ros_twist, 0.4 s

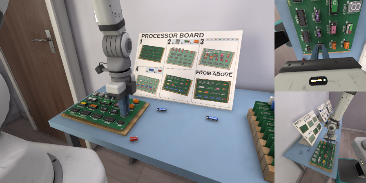R 406 -77 37, 0 0 -100, 97 -25 0, 11. Base. Camera -12 -221 324, 88 20 -44, 19 -98 -6

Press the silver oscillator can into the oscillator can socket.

twist: {linear: {x: -0.001, y: -0.002, z: -0.026}, angular: {x: 0.00, y: 0.00, z: 0.00}}
gripper: {position: 0.000}
cmd_vel: {linear: {x: 0.000, y: 0.000}, angular: {z: 0.000}}
